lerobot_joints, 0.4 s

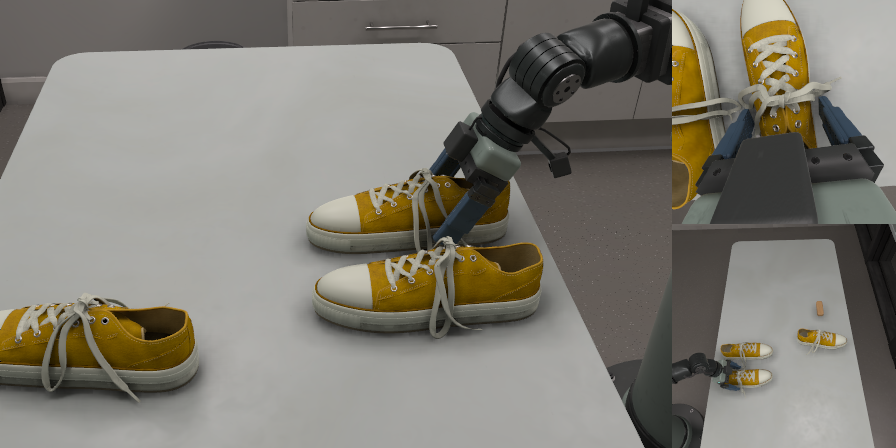R joints -70 87 8 8 -14 -59 28, 303 564 31, 35 36 -86, 72 -69 0, 94. Camera -138 1293 620, 52 -62 -59, -76 -64 1
{"j1.pos": -69.9, "j2.pos": 86.6, "j3.pos": 8.5, "j4.pos": 8.5, "j5.pos": -13.6, "j6.pos": -59.3, "j7.pos": 27.9, "grip.pos": 100}

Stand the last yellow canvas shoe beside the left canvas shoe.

{"j1.pos": -70.5, "j2.pos": 94.1, "j3.pos": 19.3, "j4.pos": 19.3, "j5.pos": -13.5, "j6.pos": -66.5, "j7.pos": 27.2, "grip.pos": 100}
